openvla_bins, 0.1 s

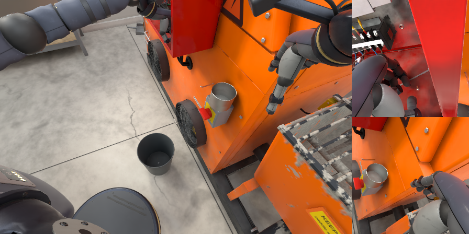R 192 -62 330, -2 56 83, 37 -77 53, 96, tips 15 -12 123, 21 106 124, 4 106 125, -13 107 122, -28 104 102. L -4 -304 669, 26 68 68, -69 63 -36, 9, tips 17 -30 106, 18 -63 107, 6 -44 74, -10 -40 66, -21 -39 59. Camera 1406, 2 -56 -83

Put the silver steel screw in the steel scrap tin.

128 128 128 128 128 128 255 128 128 128 128 128 128 128 128 128 128 128 128 128 128 128 129 127 129 128 128 127 16 128 125 127 128 131 127 127 128 127 128 128 128 128 129 127
